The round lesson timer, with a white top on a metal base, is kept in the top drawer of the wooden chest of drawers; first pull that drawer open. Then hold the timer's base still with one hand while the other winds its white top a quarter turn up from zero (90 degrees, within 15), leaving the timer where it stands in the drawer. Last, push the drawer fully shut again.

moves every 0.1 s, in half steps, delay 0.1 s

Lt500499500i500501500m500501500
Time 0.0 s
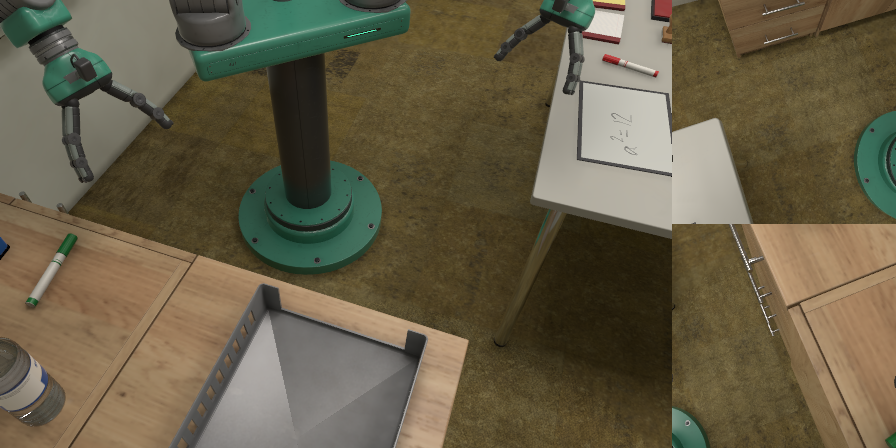C551 R414638404543583464434501424126t500425646i512574647m488574647e381552486 L589655469461585464428496569126t500575645i512426647m488426647e592562542

L491502493499502498500t500494500i500506500m500506500
L481506484497506497500t500488500i500512500m500512500
L467512470494510492500t500488500i500512500m500512500
L454516458491514489500t500490500i500511500m500511500
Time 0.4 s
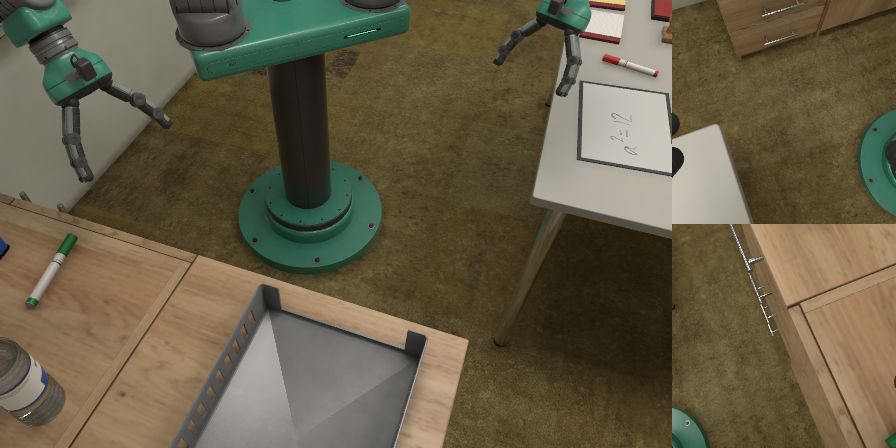C551 R414638404542583464434501425126t500425646i512574647m488574647e381552486 L586655467461585464430499571114t500566646i512435647m488435647e592562541

L436520445489518487500t500493500i500511500m500511500
L426526438486520484500t500495500i500511500m500511500
L420528430484522481500t500495500i500511500m500511500
L418528429484522481500t500494500i500511500m500511500
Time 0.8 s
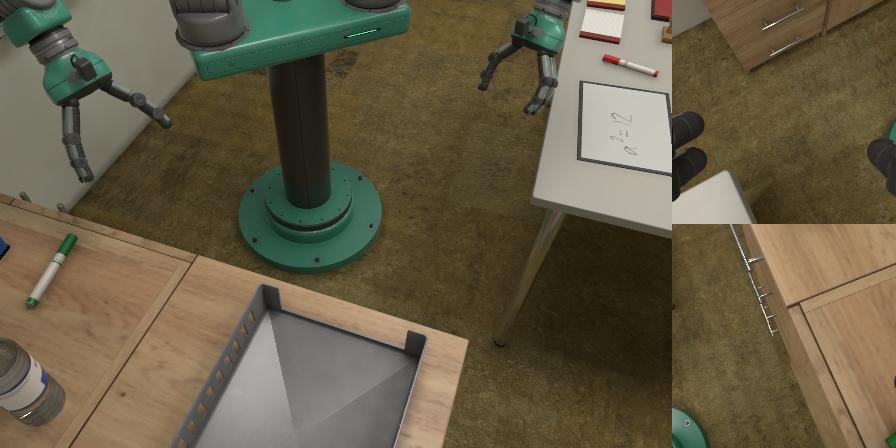C551 R414638404542583464434501425126t500425646i512574647m488574647e381552486 L573660455466586461440512579092t500557646i512448647m488448647e585563533

L418528427484522481500t500493500i500511500m500511500
L418528429482524483500t500492500i500512500m500512500
L416530429482524483500t500491500i500512500m500512500
L418530429484524481500t500491500i500512500m500512500
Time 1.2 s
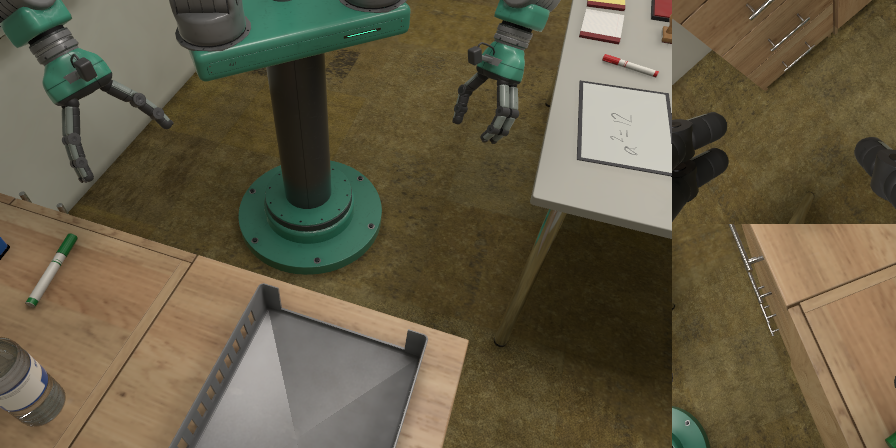C551 R414638404542583464434501425126t500425646i512574647m488574647e381552486 L556666440469585458457527586071t500549646i512461647m488461647e574566521

L418532429484524481500t500491500i500512500m500512500
L418532427483522481500t500491500i500512500m500512500
L416532429484522481500t500489500i500506500m500506500
L418530429484524481500t500488500i500505500m500505500
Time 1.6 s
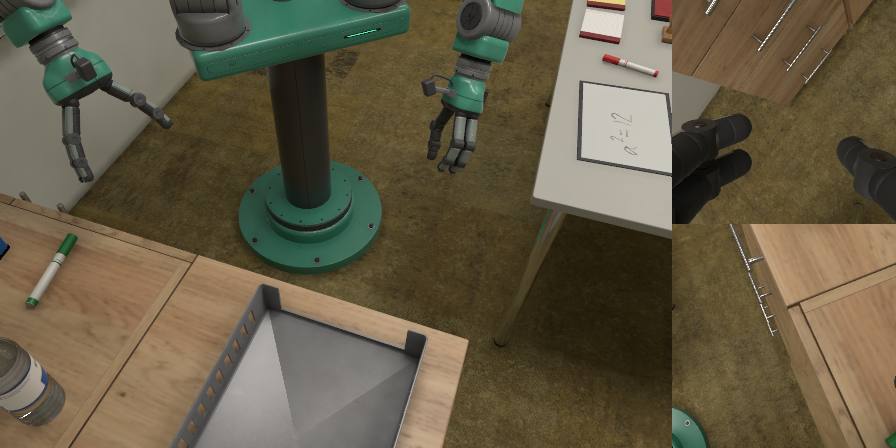C551 R414638404542583464434501425126t500425646i512574647m488574647e381552486 L540672425473584453476541588046t500538646i512475647m488475647e562571508

L418530427483524481500t500487500
L418532427482522483500t500496499i500504499m500504499
L421532426484522483500t500489496i500510497m500510497
L423532427484522483500t500498500i500501500m500501500
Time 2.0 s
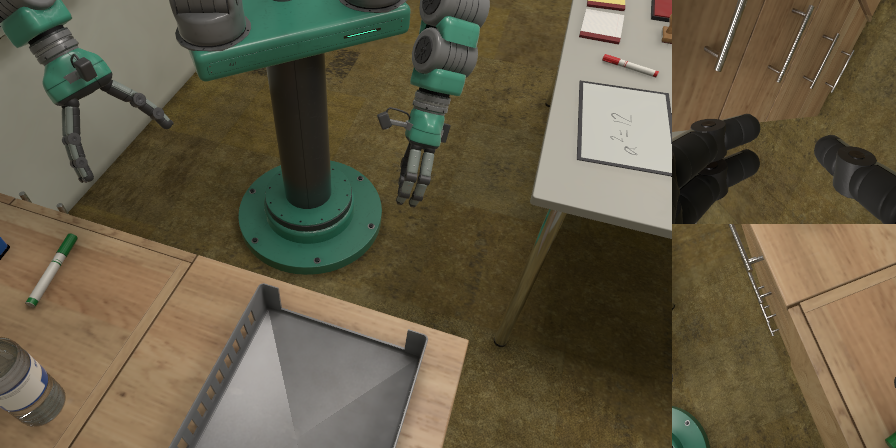C551 R414638404542583464434501425126t500425646i512574647m488574647e381552486 L523678411476582449496552585030t500527646i512479647m488479647e547578495

L422538429484522481500t500492498i500504499m500504499
L423540427484520483500t500500501i500495501m500495501
L425542425484520483500
L429548426486518484500i500496501m500496501
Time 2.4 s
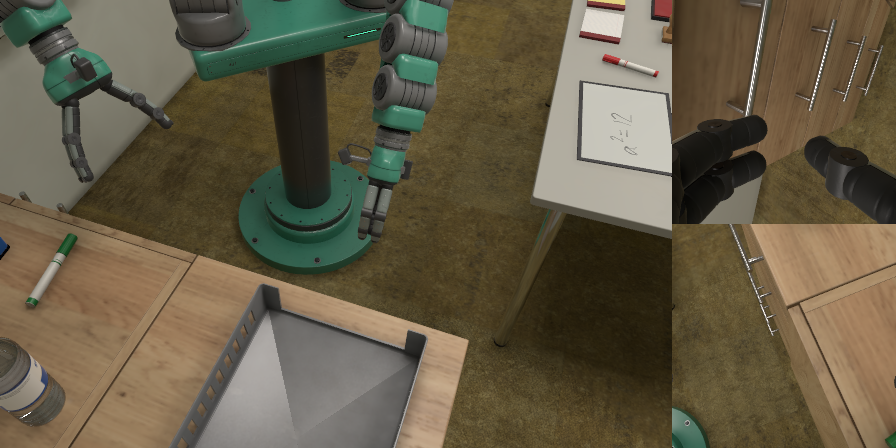C551 R414638404542583464434501425126t500425646i512574647m488574647e381552486 L506685396477580445516559579022t500521644i512481646m488481646e532588484

L441554428489514489500
L457566432491508493500
L472566443
L482562453497500497500
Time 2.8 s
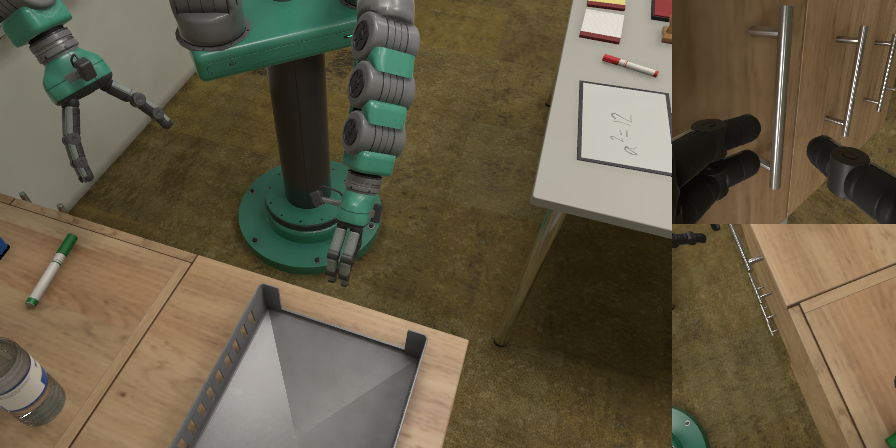C551 R414638404542583464434501425126t500425646i512574647m488574647e381552486 L495697381477578442527562573026t500522645i512479647m488479647e516604475

L490552460
L489548466i500501500m500501500
L492542471t500496501i500505500m500505500
L490530475
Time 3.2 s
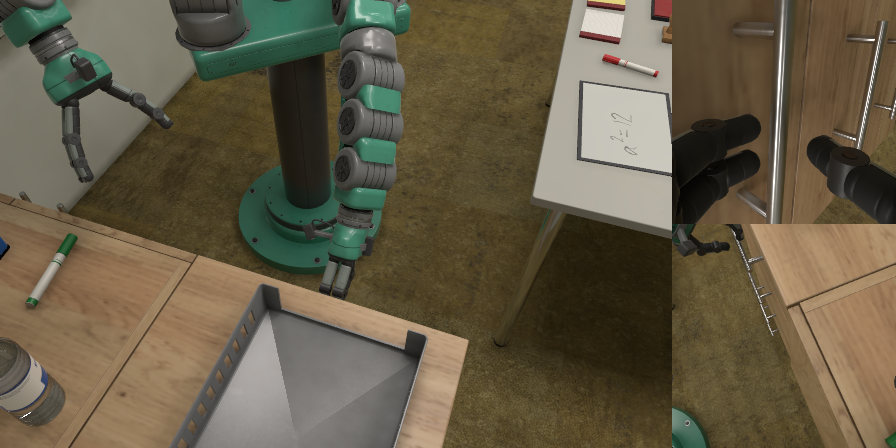C551 R414638404542583464434501425126t500425646i512574647m488574647e381552486 L492708374478578442528563573026t500522645i512479647m488479647e507618469

L495520482t500496500i500505500m500505500
L496510493t500495500i500505500m500505500
Lt500494500i500505500m500505500
Li500505500m500505500
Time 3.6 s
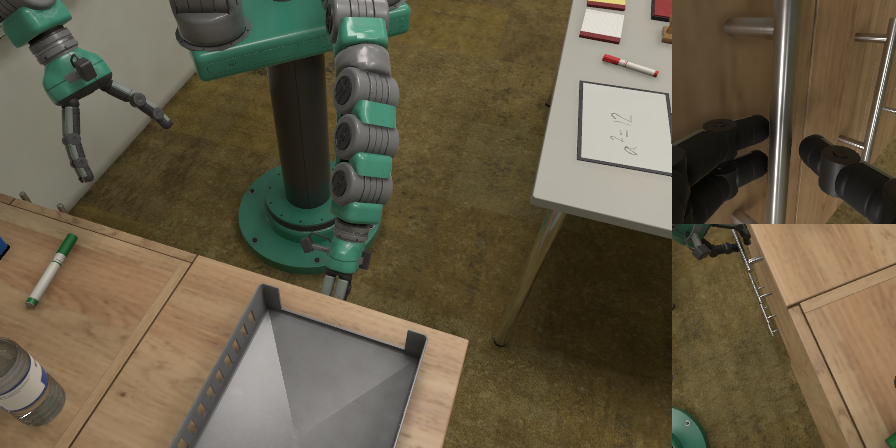C551 R414638404542583464434501425126t500425646i512574647m488574647e381552486 L491711370478578441528563573014t500516646i512485647m488485647e504625466

Lt500495500i500505500m500505500
Lt500495500i500505500m500505500
Lt500495500i500505500m500505500
Lt500495500i500505500m500506500
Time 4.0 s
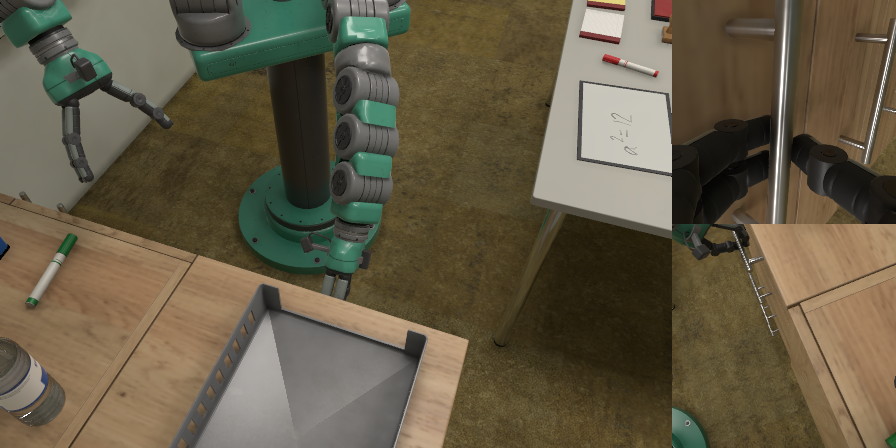C551 R414638404542583464434501425126t500425646i512574647m488574647e381552486 L491711370478578441527563572003t500510646i512490647m488490647e504625466

Rt500506500i500494500m500494500 Lt500497499i500503499m500503499
Rt500512500i500489500m500489500 Lt500488494i500509495m500509495
Rt500511500i500489500m500489500 Lt500480488i500516491m500516491
Rt500509499i500490499m500490499 Lt500477485i500519489m500519489
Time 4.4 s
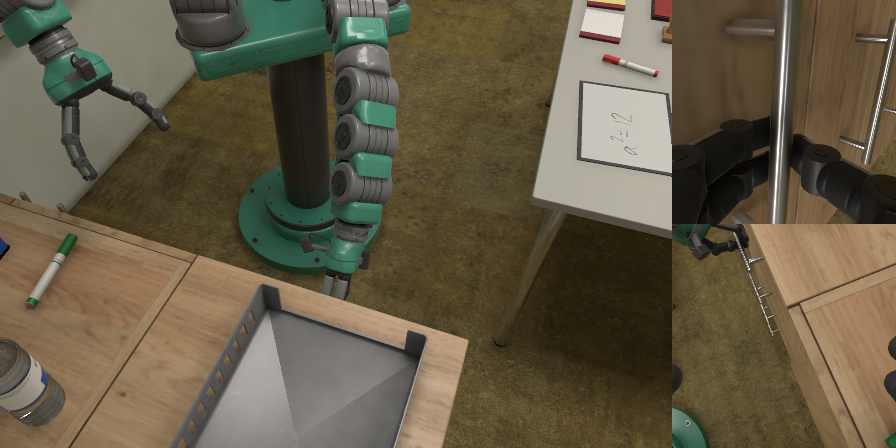C551 R414638404542583464434501425115t500434646i512565647m488565647e381552486 L491711370478578441528563573000t500506645i512493646m488493646e504625466

Rt500500501i500499500m500499500 Lt500479487i500517491m500518491
Rt500510502i500492501m500492501 Li500518491m500518491
Rt500499500i500499500m500499500 Lt500480488i500517492
Rt500501499 Li500516492
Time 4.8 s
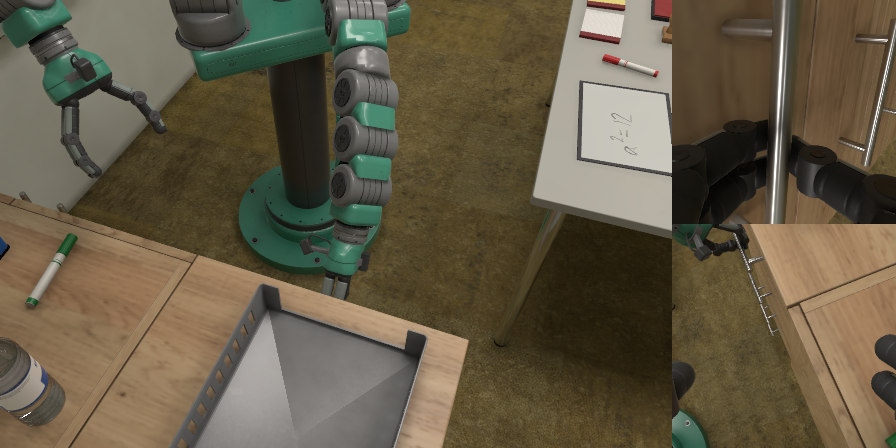C551 R414638404542583464434501425100t500441647i512558647m488558647e381552486 L491712370478578441527563573000t500504643i512496645m488496645e504626466

Rt500499499i500499500m500499500
Rt500513501i500490501m500490501
R510502501t500501499i500500499m500500499 L507492512
R524504503500502500500i500503499m500503499 L511492526
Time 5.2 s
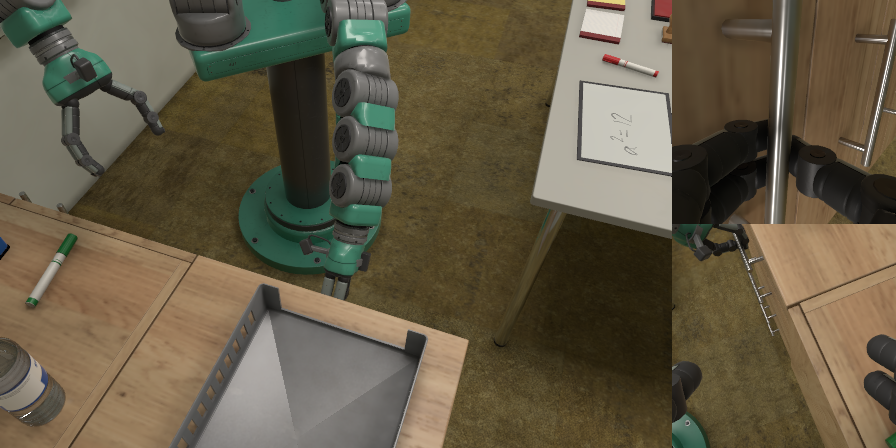C551 R414638404542583464434501425091t500446647i512553648m488553648e381552486 L491712370478578441528563573000t500504643i512496645m488496645e504626466

R545508504498504499500 L520492547
R561512505497506497500i500503500m500503500 L527492568
R581516508497508497500 L533492584
R595516508497510497500 L537492591i500517491m500518491
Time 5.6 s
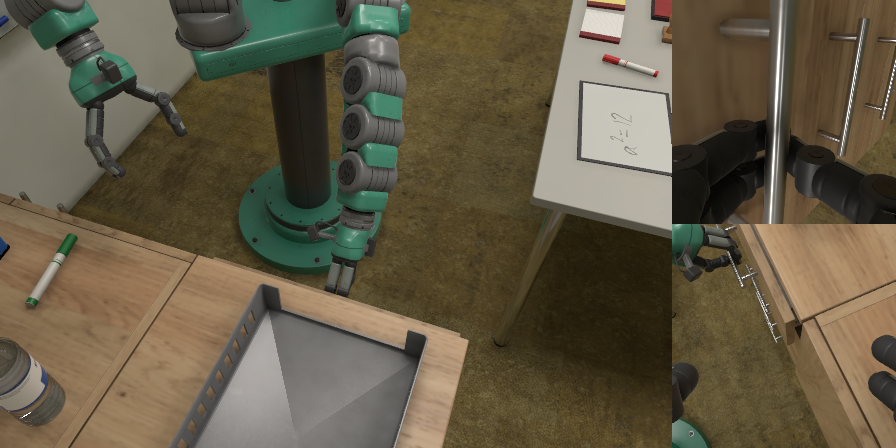C551 R424641405542582462432501427100t500441645i512558647m488558647e386551486 L495712380478577441527563572000t500503643i512496645m488495645e509620470

R605518511497510497500 L536492593
R609520510497510497500 L536492595
R607518509496510499500 L536492595
R609520510496510499500 L536492595t500480487
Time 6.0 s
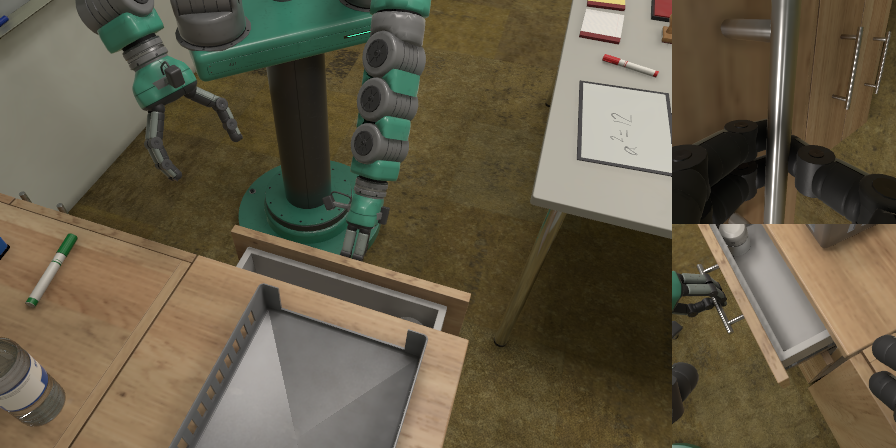C551 R445644406540581457427500432100t500441645i512558647m488558647e400551485 L501712398478577440527563572000t500503643i512496645m488496646e525612479

R607522509495512496500 L536492595
R607520509495512496500 L536492595
R607520509495510496500 L536490595
R606520509495510496500 L536492595
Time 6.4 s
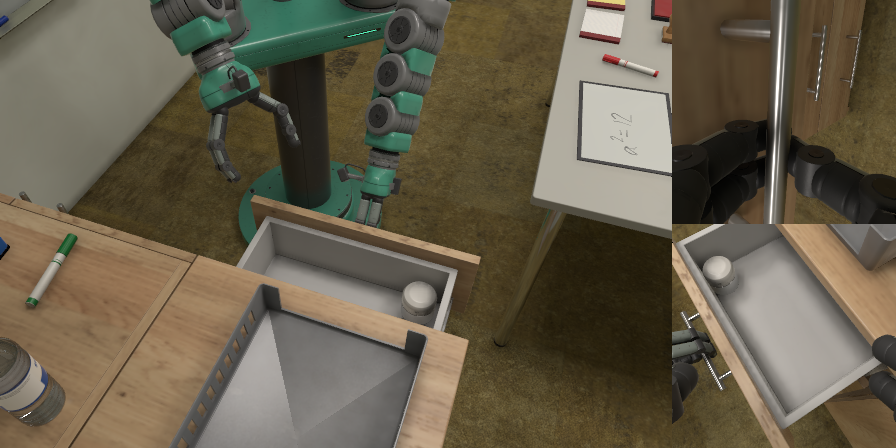C551 R468649408538579452422500438100t500441645i512558647m488558647e419551484 L508712416478577440527563572000t500503643i512496645m488496646e541608489

R595520510497508497500 L535492591
R581514508497508497500 L530492585
R562512507499506498500 L525490567
R545508504498504499500 L519492551
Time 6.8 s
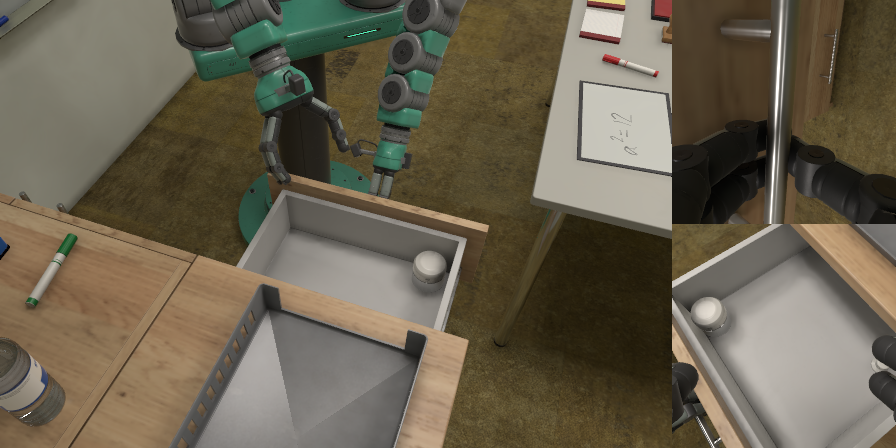C551 R486652409536577448418500443100t500441645i512558647m488558647e438553484 L515712433478577440527563572000t500503643i512496645m488496646e555607499

R525504501498502499500 L512492532
R510502501
hold
hold
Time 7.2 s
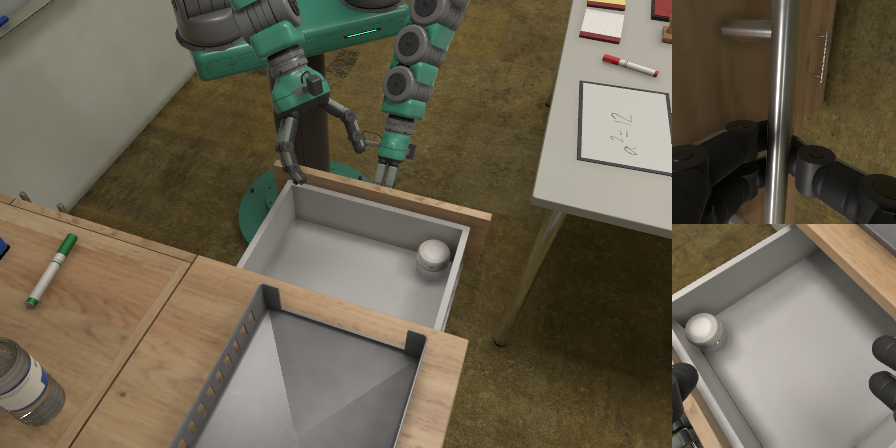C551 R491653409536577447417500444100t500441645i512558647m488558647e444554485 L517712438478578441527563573000t500503643i512496645m488496645e560607504

R504504499500496500500t500506500i500497500m500497500 L501490504t500485492i500512494m500512494
R509510496499490498500t500511500i500492500m500492500 Lt500496498i500504499m500504499
R514516494499482498500t500513500i500488500m500488500 Lt500501500i500499500m500499500
R517520492499474496500i500488500m500488500
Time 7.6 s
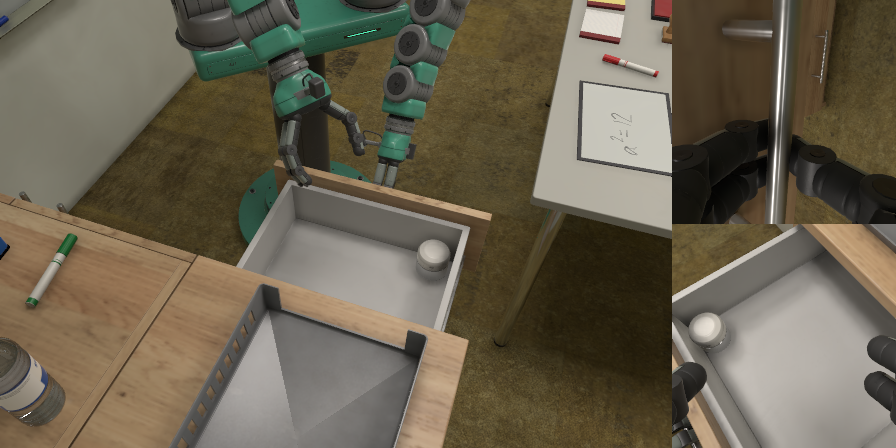C551 R492654409539576448420500440089t500448645i512554647m488554647e443555483 L517712438478578441527563573000t500505644i512495646m488495646e559606504

R524524490499468496500i500489500m500489500 L501492504t500501499i500499499m500499499
R527526487499466496500t500503500i500495500m500495500 Lt500500499i500499499m500499499
R529528485497464495500t500504500i500496500m500496500 Lt500505499i500495499m500494499
R529530485498462493500t500501501i500495500m500495500 L503496503t500513499i500487499m500487499
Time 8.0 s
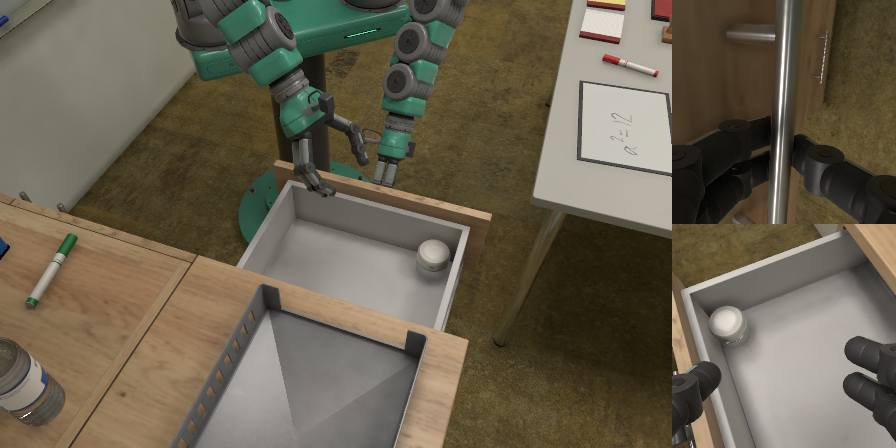C551 R498659407551575458435502424071t500455645i512543647m488543647e433563472 L517711438478578441527563573000t500509645i512492646m488492647e559606504

R528534487500462494500t500497500i500499500m500499500 L506486510t500518500i500482500m500482499
R527530485500462494500t500501500 L508474515t500506501i500493500m500494500
R529530485497462495500i500501500m500501500 L512460518504494501500t500503501i500496501m500497501
R529532485497462495500t500503500 L512448518505488504500t500505501i500496501m500496501
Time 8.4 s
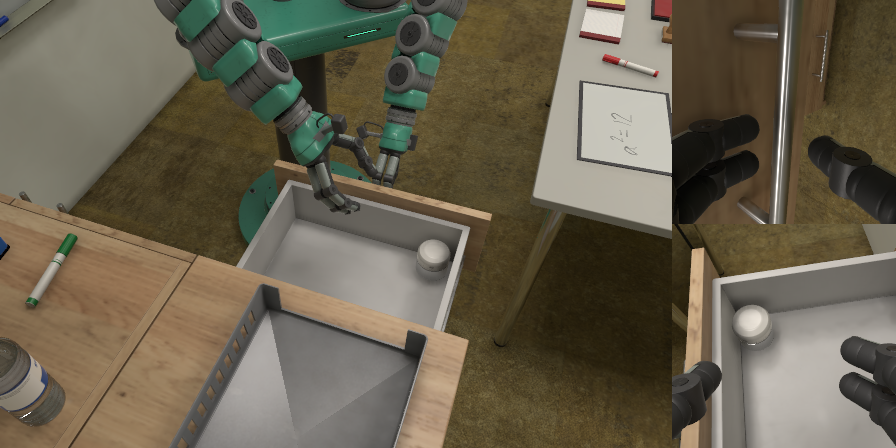C551 R504666404564572474459503409068t500455646i512541647m488541647e426575461 L518707440478578441527563573026t500522645i512478646m488478646e560603506

R530532488500462494500 L513446506509478507500t500512501i500489501m500489501
R529534485500462494500 L510452493512470510500t500516500i500485500m500484500
R529536485499464496500e553554465 L509454484514466510500t500518500i500482500m500482500
R529532485497464495500e565546462 L507452483512464510500t500518500i500481500m500481500
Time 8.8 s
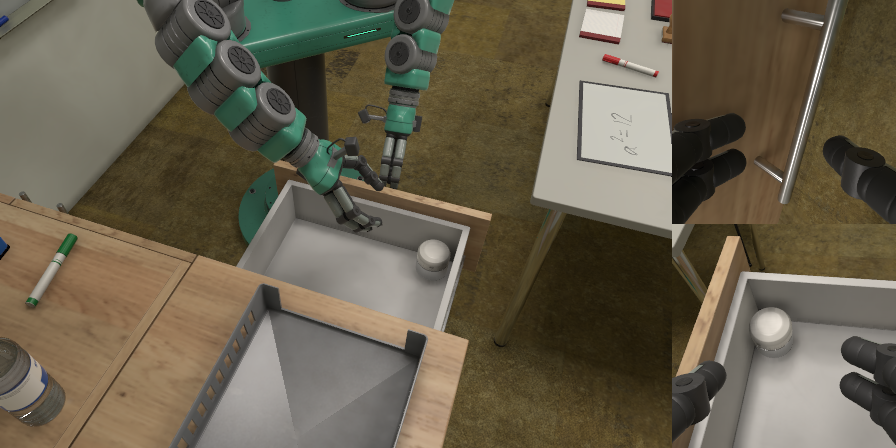C551 R510673401571570492485504401066t500457646i512541647m488541647e429589453 L521697441484581443511559580050t500534646i512467647m488467647e555589508

R531530486497464495500e569546459 L511452482512464508500t500519500i500481500m500481500
R531526484497464495500e570550457 L511454482512466508500t500519500i500481500m500481500
R531528484497464495500e567554454 L509456484512466510500t500518499i500481499m500481499
R529532485499466496500e561562453 L507458483512468510500t500518500i500484500m500484500
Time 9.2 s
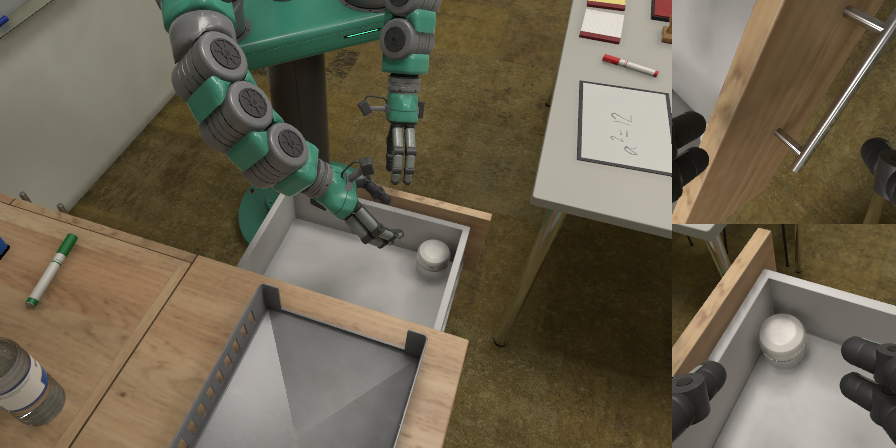C551 R516679399573568510511503401066t500457646i512541647m488541647e443599445 L523687437493585447487552585095t500557646i512444647m488445647e538575505

R530538488500466494500e554570449 L509458482512468510500t500512500i500485499m500485499
R532546488500466494500e545578444 L509458482512468510500i500491500m500491500e406476495
R533564493500470494500e539592449 L514464481512466508500t500505500e418490496
R534586499500478494500 L517468476512466508500t500503499m500499500e432504491
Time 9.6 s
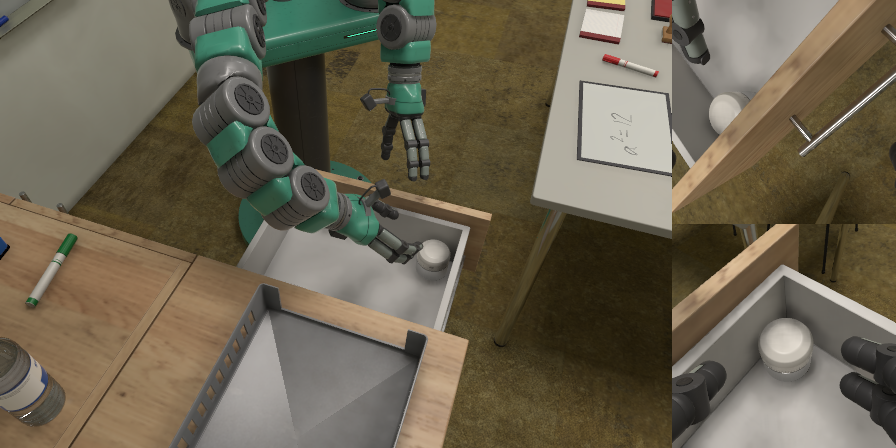C551 R522686397571565527535501406066t500457646i512541647m488541647e455613434 L524679434499589454464543583126t500572646i512427647m488427647e518567504

R527590501500486494500 L520476472512464510500t500502500e450516486
R517584505502494494500 L521484469511464511500e472526480
R511566505 L524492465511464511500
R509546505501502496500 L527498462514466510500
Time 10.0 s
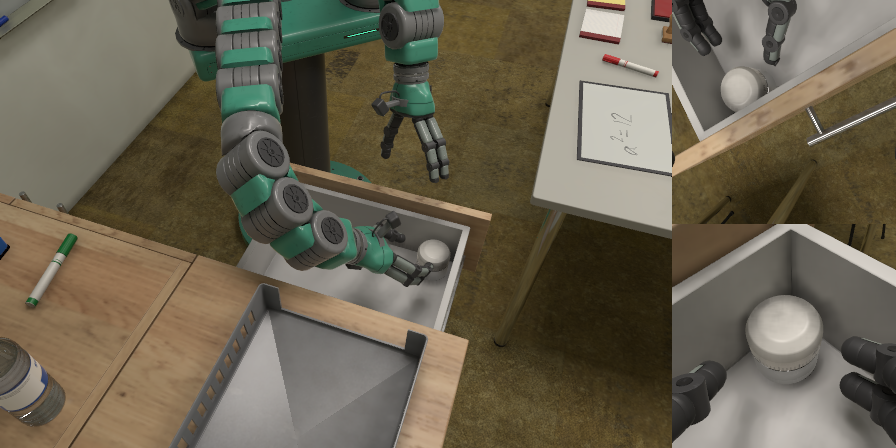C551 R527704397570562534544500410066t500457646i512541647m488541647e461633428 L528674428504592462442533574126t500575646i512427647m488427647e507570502

R505528504 L532504461513466512500
R502514501 L532506461511464511500
L532504459511464511500
L530502459512464510500
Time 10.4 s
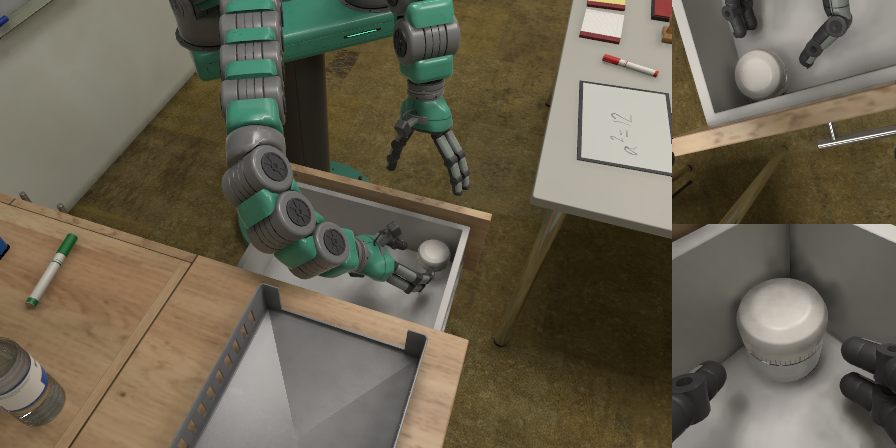C551 R528709398571561534543500410066t500457646i512541647m488541647e461638428 L534675421506596473423522560126t500575646i512427647m488427647e513577494

L532504459511464511500
L532502459511464511500
L534502460511464511500
L533502457512464510500e573536446
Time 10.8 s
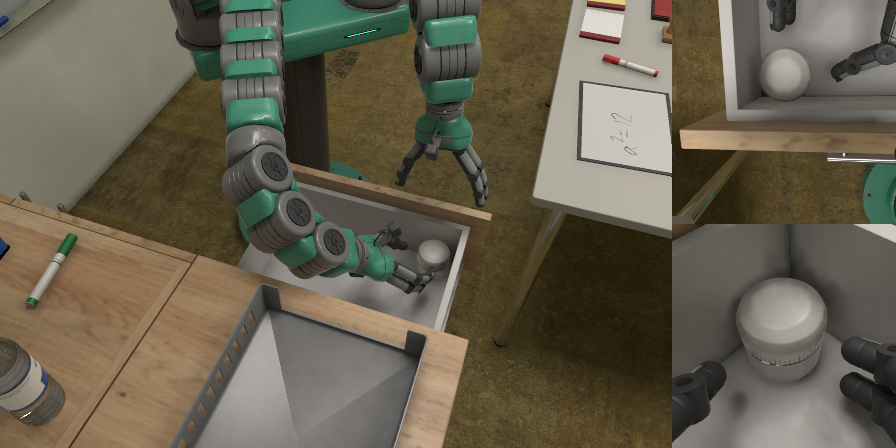C551 R528709398571561533543500410066t500457646i512541647m488541647e461638428 L540675413505598483409512540126t500575646i512427647m488427647e529583485

L533504457512464510500e560538442
L532506459512464510500e550544441
L532510461512466510500e543554443
L527518462510468509500e534568445
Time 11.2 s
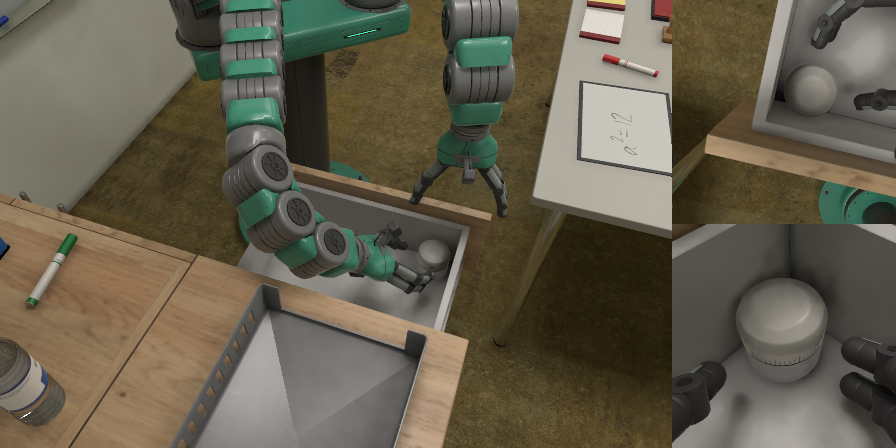C551 R528709398571562533543500410066t500457646i512541647m488541647e461638428 L547676405501600492401503515126t500575646i512427647m488427647e542591473

L526528468509472507500e520570450
L519546478507480504500e508564463
L510558488504488501500
L504550495
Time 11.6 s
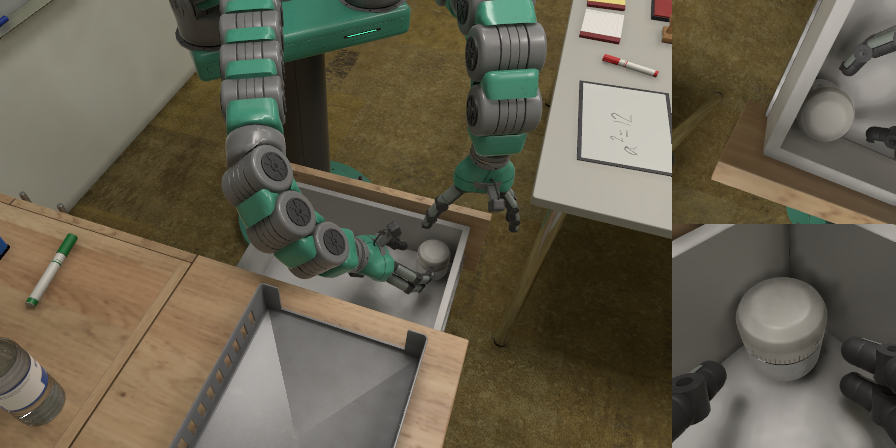C551 R528709398571562533543500410066t500457646i512541647m488541647e461638428 L552683399497600499400497498126t500575646i512427647m488427647e547605463

L501534498500498500500
R499500502
hold
hold
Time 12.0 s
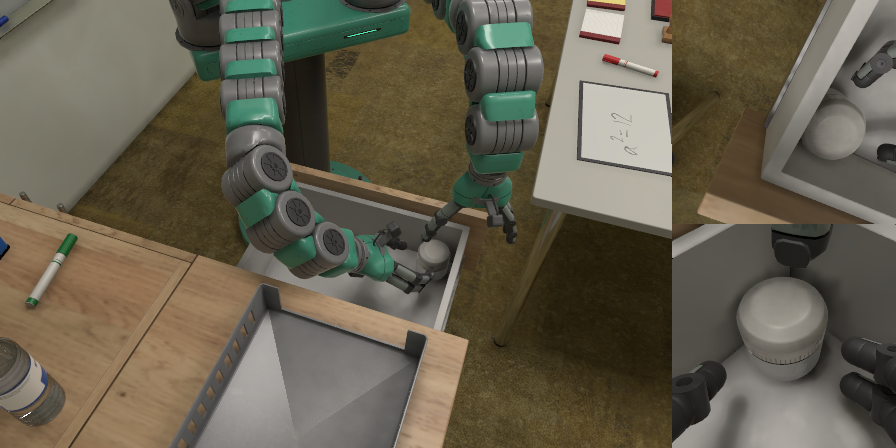C551 R528709398571561534543500410066t500457646i512541647m488541647e461638428 L552689399497600499400497496126t500575646i512427647m488427647e548611461

L500500500
R504504501 L500506500
R513512506 L500520500
R522520510500498500500 L499534502
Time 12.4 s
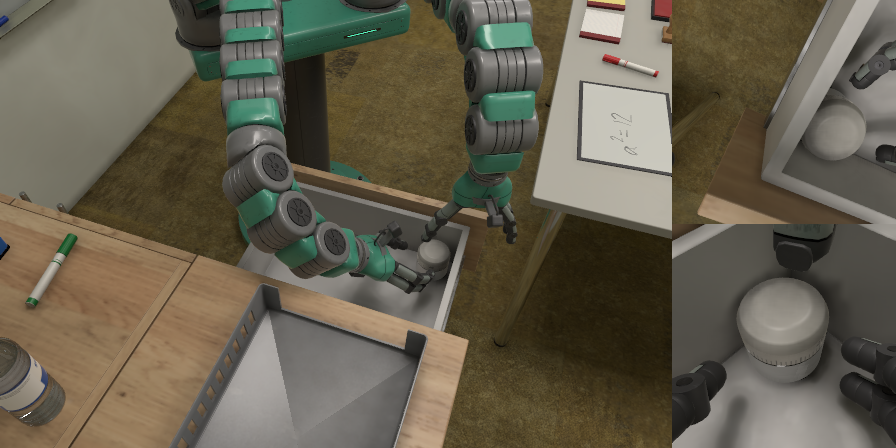C551 R529710398571561534543500410066t500457646i512541647m488541647e461638428 L552690398497600499400497496126t500575646i512427647m488427647e548610461

R527526514501496498500 L499544502
R528526512501496498500 L500544500
R526522511501498498500 L501540498
R518516509 L500528500
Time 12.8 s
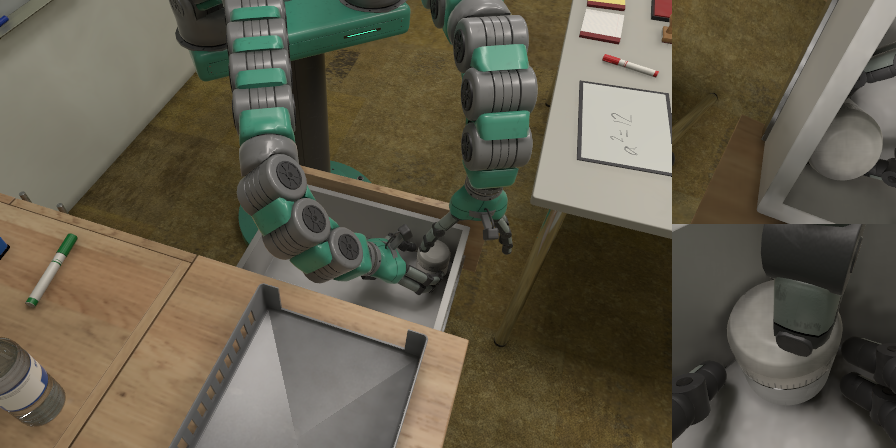C551 R534715401571561536545500411066t500457646i512541647m488541647e465643429 L552699399497600499400497496126t500575646i512427647m488427647e548614461

R509508505 L500514500
hold
L500500500
Rt500504500i500496500m500496500
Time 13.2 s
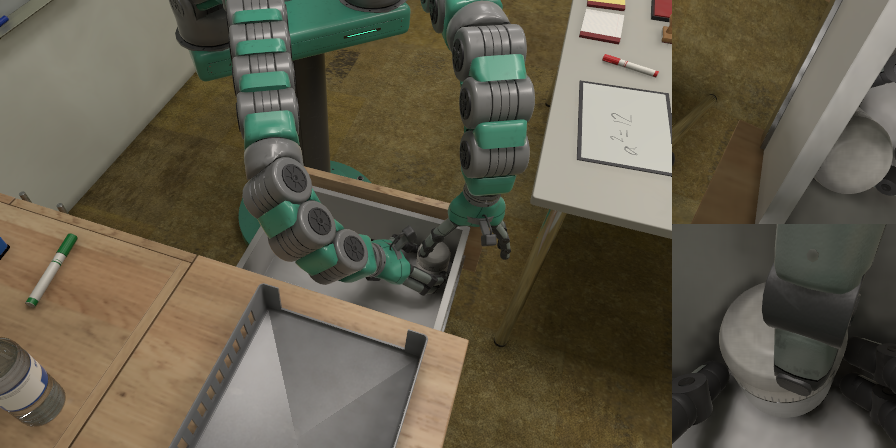C551 R536716401571561536545500411065t500459645i512541647m488541647e466645429 L552702399497600499400497496126t500575646i512427647m488427647e548616460

Rt500510500i500490500m500490500
Rt500511500i500488500m500488500
Rt500504499i500497499m500498499
Rt500513497i500489498m500492498
Rt500523493i500481496m500485496
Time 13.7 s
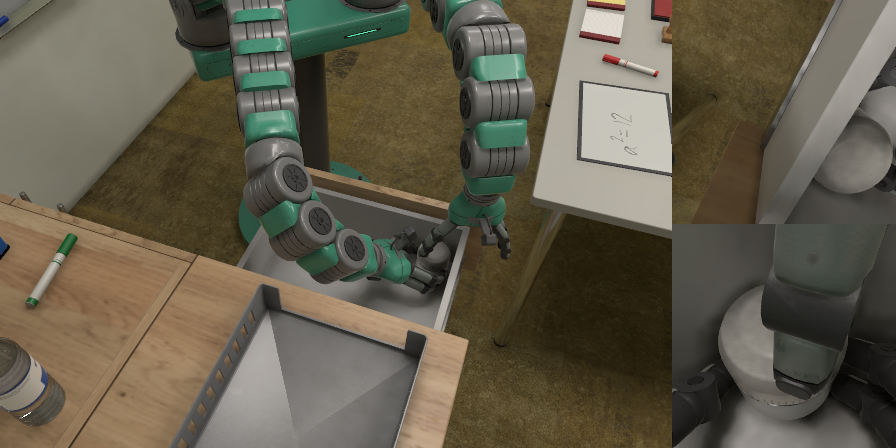C551 R536716402571560536545500411055t500465645i512538647m488535646e466645429 L552702399497600499400497496126t500575646i512427647m488427647e548616460

R500500500t500525492i500478495m500482496
Rt500528491i500475494m500479495
Rt500527492
hold
R500500500
L500504500
L501512498
L502516499
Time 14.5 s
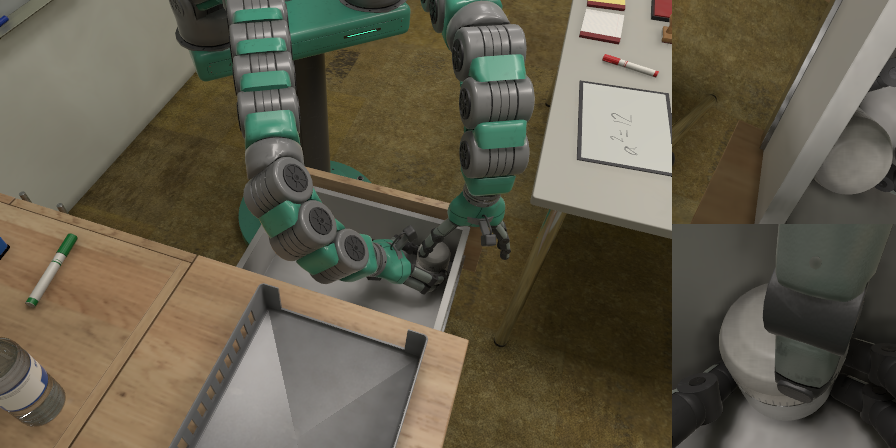C551 R536716402571561536545500411052t500466645i512537646m488534646e467645429 L552702399497600499400497496126t500575646i512427647m488427647e548616460

L504518501
R499500498 L505514504
R499500496 L505512504
L505510504t500499500
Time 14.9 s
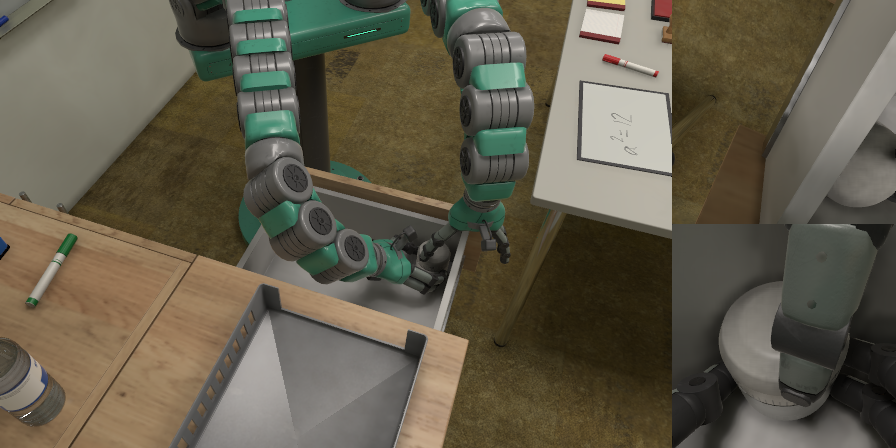C551 R536716401571560536545500411052t500466645i512537646m488534646e466645429 L553705399497600499400497496126t500575646i512427647m488427647e548618460

R499500498
L501506504
Lt500495501
L499504502501502496500
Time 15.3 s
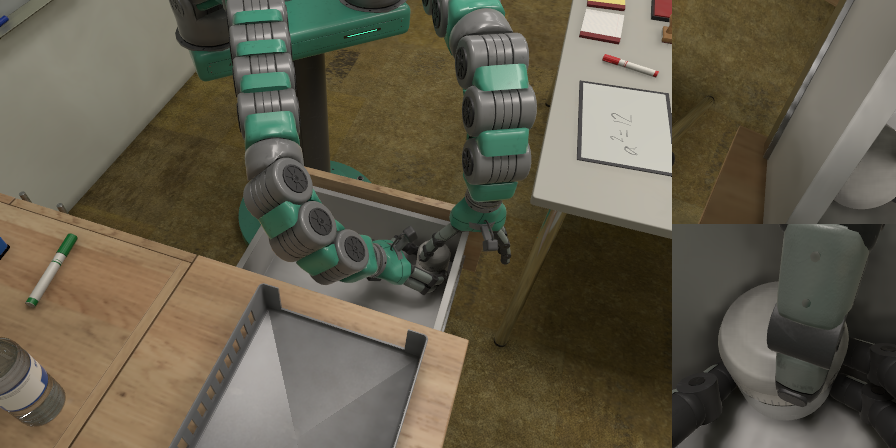C551 R536716401571560536545500411052t500466645i512537646m488533646e466645429 L553706399496600499400496496126t500577644i512427647m488427647e549618460

Lt500495502
L501504502t500494502
L503506505t500494503
L503510505501504498500
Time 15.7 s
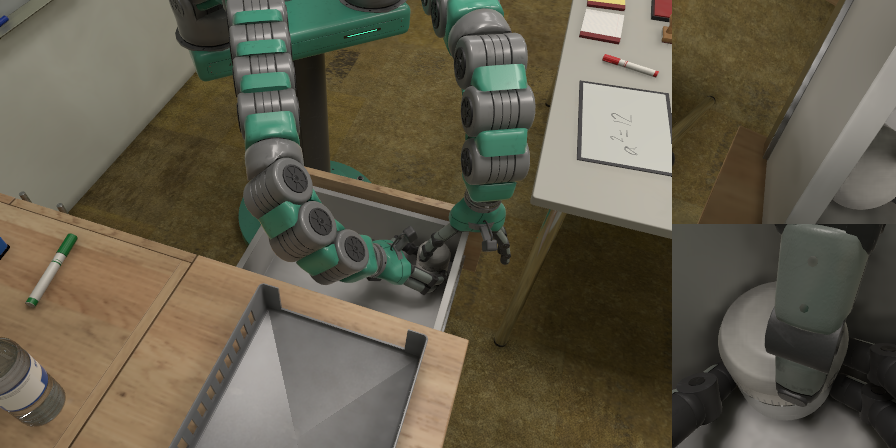C551 R536716401571560536545500411052t500466645i512537646m488533646e466645429 L553706399497600499400497496126t500577644i512427647m488427647e548618460

L503510503501508498500t500493503
L501510498499516496500t500492503
L497508495500524494500t500491504
L495508495500532494500t500491504
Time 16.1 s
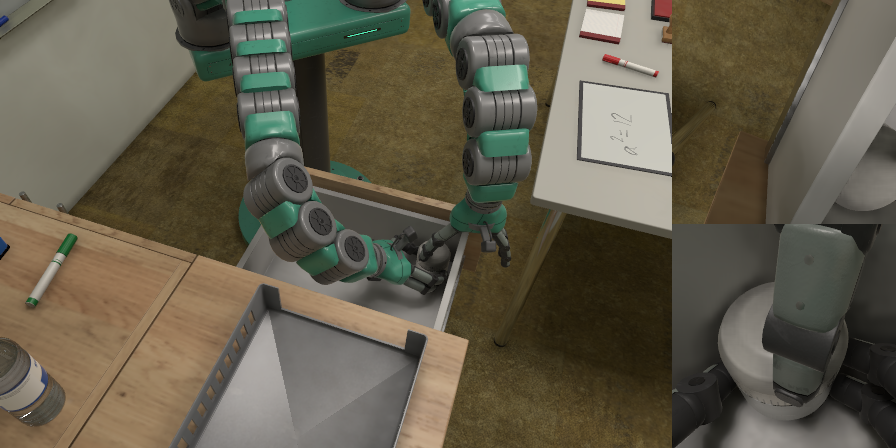C551 R536716401571560536545500411052t500466645i512537646m488533646e466645429 L553706398496600498400496502126t500577644i512427647m488427647e549619460

L493510494500536494500t500491504
L494510492498538493500t500490504
L494510492498538493500t500489504
L493510496498536493500e496520501
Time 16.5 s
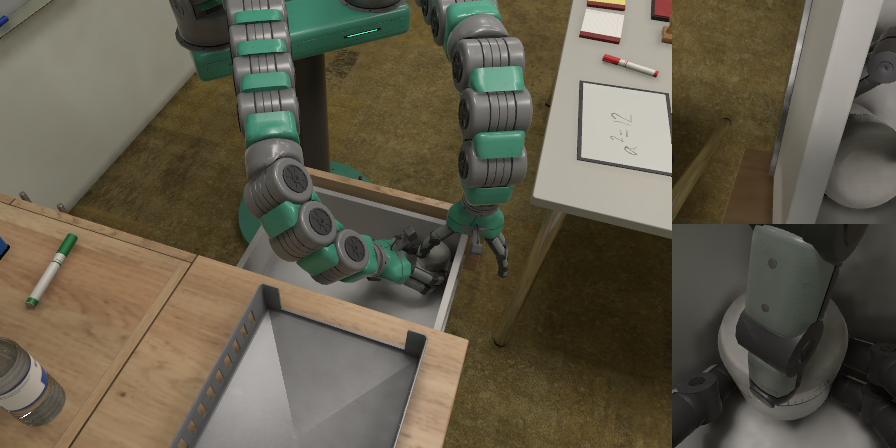C551 R536716401571560536545500411052t500466645i512536646m488533646e466645429 L551706396497600497403498525126t500576645i512427647m488427647e549622460

L493510496498536493500t500489504e495520503
L493508494496538493500
L495510495498538491500
L493510494498538491500t500489503
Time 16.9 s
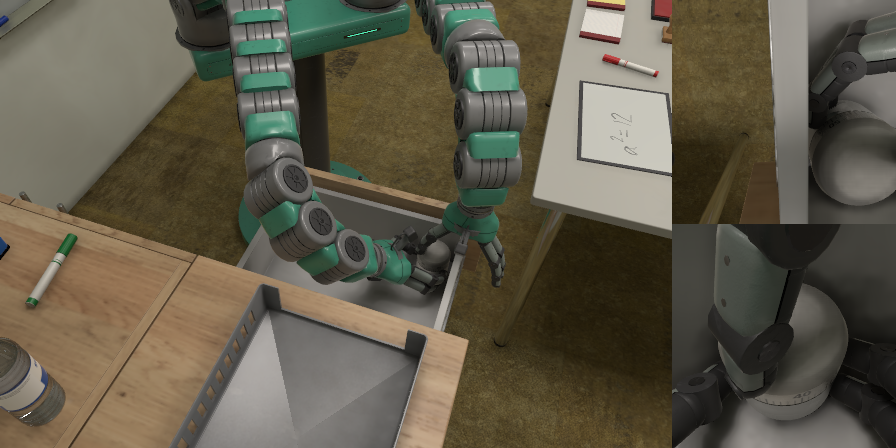C551 R536716401571560536545500411052t500466645i512537646m488533646e466645429 L549705394497600496412499547126t500575645i512427647m488427647e549626460

R497500497 L493510494496538493500
L493510496496538493500
L495508496496538491500t500489504
L495508495498538491500
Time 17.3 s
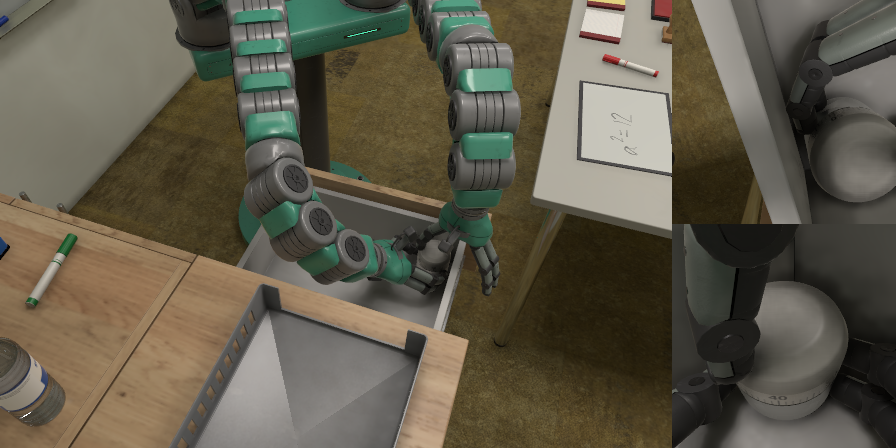C551 R536716401571560536545500411052t500466645i512537646m488533646e467645429 L547705393498600495425501567126t500574645i512427647m488427647e547630459

L496510493498536493500e485488496
L496510493498532493500e484478498
L497510495498528493500
L500510494496520493500
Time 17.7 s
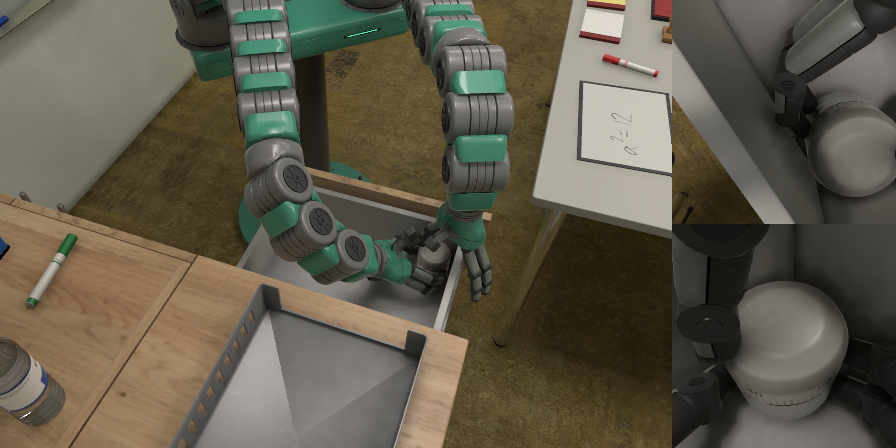C551 R536716401571560536545500411052t500466645i512537646m488533646e467645429 L545705392498600497442502581126t500574645i512427647m488427647e544631458

L501510496495514495500
hold
hold
L505512497499506496500
